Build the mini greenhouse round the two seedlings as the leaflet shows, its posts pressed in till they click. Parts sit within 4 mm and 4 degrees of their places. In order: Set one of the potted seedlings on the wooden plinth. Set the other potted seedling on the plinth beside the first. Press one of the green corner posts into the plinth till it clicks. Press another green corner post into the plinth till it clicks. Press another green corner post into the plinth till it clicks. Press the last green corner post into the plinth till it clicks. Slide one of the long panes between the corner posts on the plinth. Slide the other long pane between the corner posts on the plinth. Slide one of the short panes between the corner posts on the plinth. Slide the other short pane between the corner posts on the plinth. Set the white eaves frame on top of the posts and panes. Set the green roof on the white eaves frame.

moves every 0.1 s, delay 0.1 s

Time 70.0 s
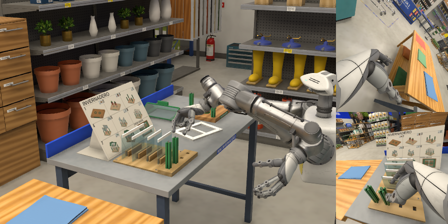C519 R513676703463574444417501555021t514525634i516577636m507547581r489543571e588669791 L578677593410536525508457590104t509510633i525388635m506387635r489387631e567623655

R500502499
R498505496
R496510493
R494514490499500500500t500501500i500497499
R494515489i500498499
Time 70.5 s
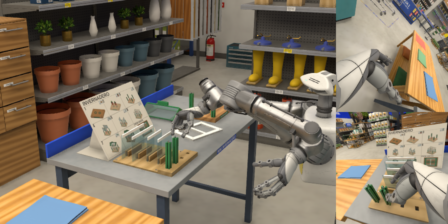C519 R512680700464574444417501555021t514525634i516577636m507547581r489543571e588670789 L578677593410536525508457590104t509510633i525388635m506387635r489387631e567623655

R495513490t501510498i501489498m500500498r500500499
R497509493t500501500i500500501m500499500r500500501
R499504496t500501500i500501500r500500501
R500501499t501514497i502487496m500500499r500500499
Rt500499501i499500500m500501500r500501500
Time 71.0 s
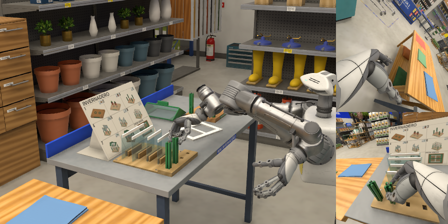C519 R509685696464574443416501555009t516532633i517569634m507547580r489543571e586674785 L578677593410536525508457590104t509510633i525388635m506387635r489387631e567623656

Rt500503500i500497500r500500499
Rt500501500i499500500r500500501
Rt501519495i502483495m500500498r500500498
Rt503531488i505471488m500500496r500500497
Rt503534485i506468485
